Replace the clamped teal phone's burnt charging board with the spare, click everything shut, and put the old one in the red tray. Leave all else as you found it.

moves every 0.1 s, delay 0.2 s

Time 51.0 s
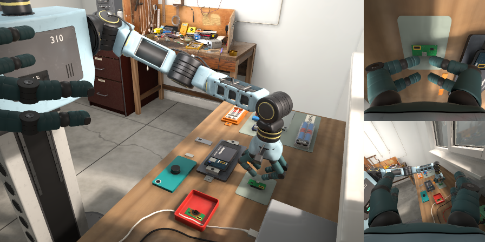C529 R463523321566511574569528433112t519434631i519566631m481566631r481434631e373567302 L558625394500600500414500551013t519515609i519486609m481486609r481514609e504565449

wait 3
L499501501
L499504501500499500500
L499508501
L499510501
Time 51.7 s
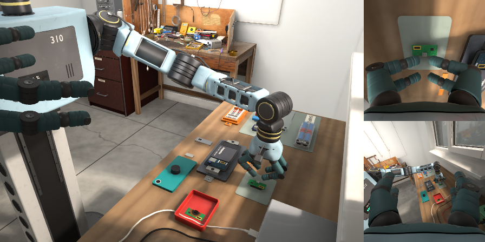C529 R463523321566511574569528434112t519434631i519566631m481566631r481434631e373567302 L558625394500600500414500551013t519515609i519486609m481486609r481514609e504565449

L499509501
L499507501
hold
hold
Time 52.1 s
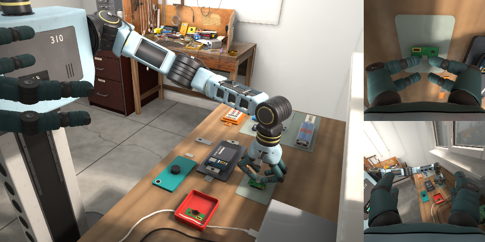C529 R463523321566511574569528434112t519434631i519566631m481566631r481434631e373567302 L558628394500600500414500550013t519515609i519486609m481486609r481514609e503566448

L499500501
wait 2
Lt500495500i500505500m500505500r500495500
hold
Lt500495500m500505500
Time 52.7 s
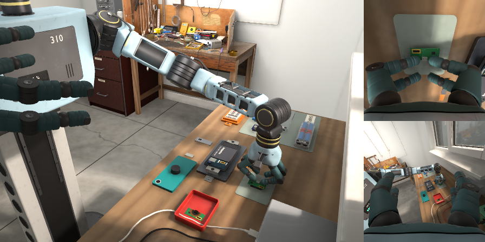C529 R463523321566511574569528434112t519434631i519566631m481566631r481434631e373567302 L558629394500600500414500550013t519515609i519486609m481486609r481514609e503566448

Lt500495500i500505500m500505500r500495500
Lt500495500i500505500m500505500r500495500
Lt500495500m500505500r500495500
Lt500500499i500501499m500501499r500499499
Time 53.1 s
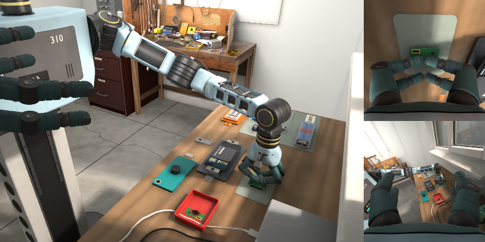C529 R463523321566511574569528434112t519434631i519566631m481566631r481434631e373567302 L558629394500600500414500550001t519508609i519491609m481492609r481508609e503566448

L499501501t500499498i500504497m500502497r500498497
Li500504496
Lt500497498i500505497m500504497r500496497
hold
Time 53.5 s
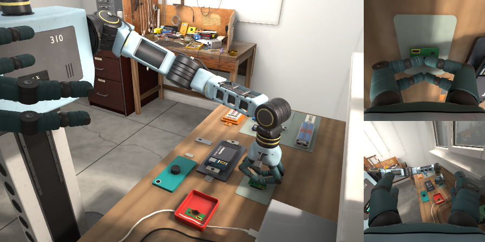C529 R463523321566511574569528434112t519434631i519566631m481566631r481434631e373567302 L558629394500600500414500550000t519508609i519492609m481494609r481507608e503566448

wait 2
L499499501
L499498501
L499496501
L499490503500500499500
L498482506500500498500
L495478515498500496500
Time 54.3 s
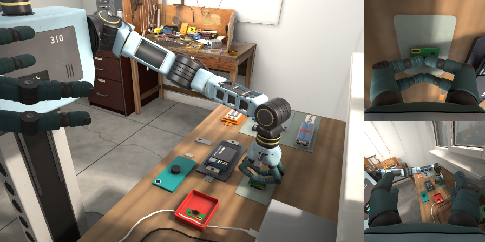C529 R463523321566511574569528434112t519434631i519566631m481566631r481434631e373567302 L558629394500600500414500550000t519508609i519492609m481494608r481506608e503566448

L491479529497500492500e502505554
L486485546496500490500
L482492562496500490500
L479496571497500495500
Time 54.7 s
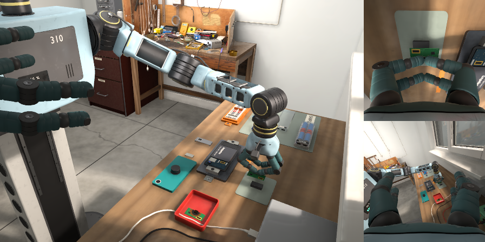C529 R463523321566511574569528434112t519434631i519566631m481566631r481434631e373567302 L556622400507600498414507550000t519508609i519492609m481494608r481506608e504568465

L479499574500500502500
L481501569503500508500
L485505559505500511500
L489508544504500511500
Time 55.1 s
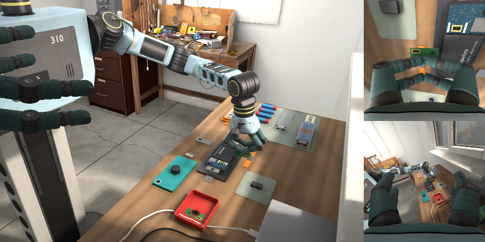C529 R463523322566511574569528434112t519434631i519566631m481566631r481434631e373567302 L551620421513599494415514550000t519508609i519492609m481494608r481506608e500567487

L493509527503500508500
L496508514502500505500
L498506506
hold
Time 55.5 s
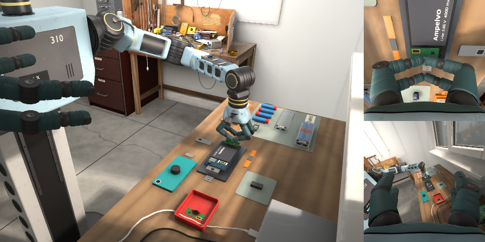C529 R463523322566511574569528434112t519434631i519566631m481566631r481434631e373567302 L547623438501600499414502551000t519508609i519492609m481494608r481506608e496563497

hold
L499500500
hold
hold
L499500500
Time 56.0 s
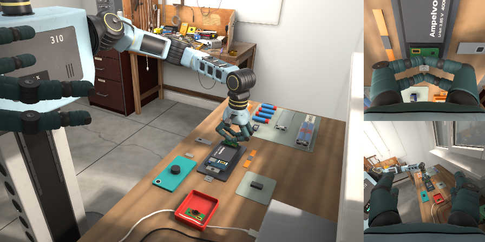C529 R463523322566511574569528433112t519434631i519566631m481566631r481434631e373567302 L546624439500600500414500551000t519508609i519492609m481494608r481506608e496563497

L498500500
L498502500
L498503500
L499504500
L499504500
hold
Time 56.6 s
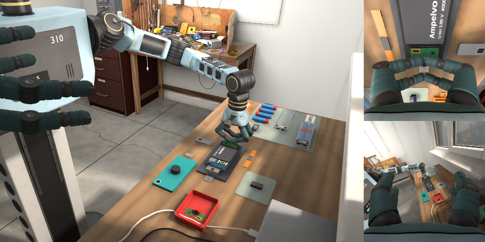C529 R463523322566511574569528433112t519434631i519566631m481566631r481434631e373567302 L546626438500600500414500551000t519508609i519492609m481494608r481506608e496564497

L499502501
hold
hold
hold
